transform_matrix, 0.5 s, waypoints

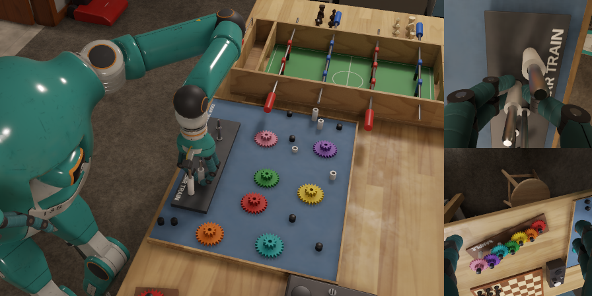R 333 -250 251, 16 23 -96, -17 96 20, 126, tips 0 -75 146, 12 74 147, -12 74 147. L 371 220 47, 5 3 -100, -96 -28 -6, 5, tips 0 11 146, 12 -11 147, -12 -11 146. Base. Camera 855 -462 952, -38 61 -70, 85 53 0
right matrix: -0.972 -0.169 0.162 0.333 -0.129 0.965 0.230 -0.250 -0.195 0.203 -0.960 0.251; gripper: 0.126; thumb: 0.000 -0.075 0.146; index: 0.012 0.074 0.147; middle: -0.012 0.074 0.147
left matrix: 0.282 -0.958 0.051 0.371 -0.959 -0.280 0.032 0.220 -0.016 -0.058 -0.998 0.047; gripper: 0.005; thumb: 0.000 0.011 0.146; index: 0.012 -0.011 0.147; middle: -0.012 -0.011 0.146
base: 0.000 0.000 0.000

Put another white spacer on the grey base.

left matrix: 0.282 -0.958 0.052 0.371 -0.959 -0.280 0.032 0.220 -0.016 -0.058 -0.998 0.047; gripper: 0.017; thumb: 0.000 0.017 0.146; index: 0.012 -0.017 0.147; middle: -0.012 -0.017 0.146
